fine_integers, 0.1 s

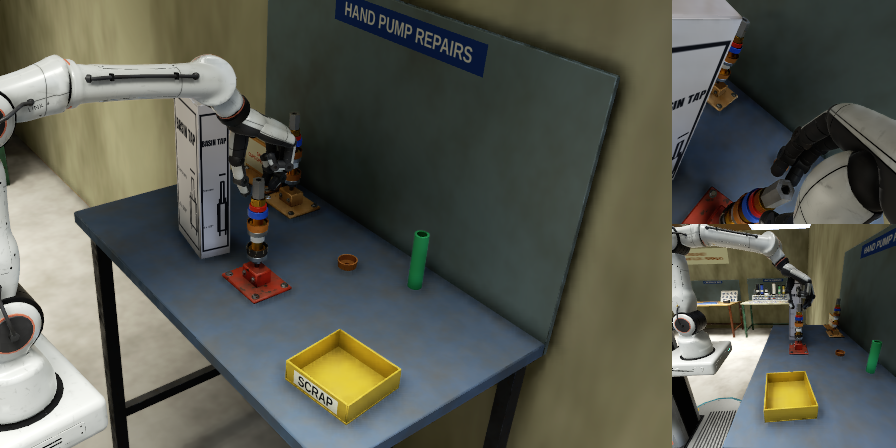R 621 7 254, 0 0 -100, 100 0 0, 41, tips 21 35 177, 33 98 178, 8 97 178, -14 57 94, -31 56 85. Camera -286 -1073 981, 63 59 -50, 71 -70 7
62087,679,25415,-22209,-22202,48,4071,2139,3516,17656,3344,9762,17796,849,9672,17794,-1404,5687,9384,-3062,5563,8451

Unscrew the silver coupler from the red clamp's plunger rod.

62097,684,25415,-22208,-22203,58,3284,2080,3878,17656,3345,9263,17797,849,9192,17792,-1418,5687,9317,-3034,5574,8449
